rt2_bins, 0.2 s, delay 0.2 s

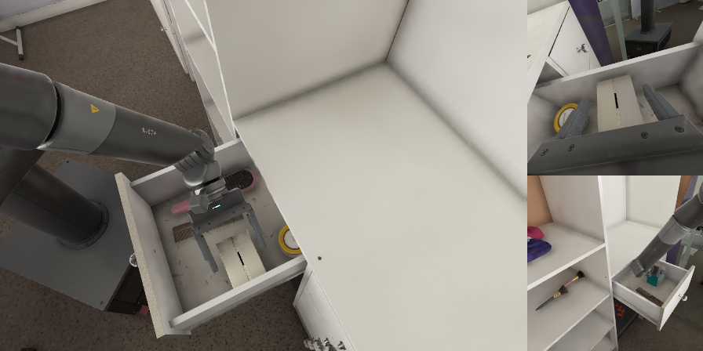R 689 7 740, 60 -60 -53, -70 -71 0, 94. Camera 815 -102 1336, -20 43 -88, 94 34 -5

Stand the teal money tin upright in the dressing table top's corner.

0 128 128 120 128 128 128 38
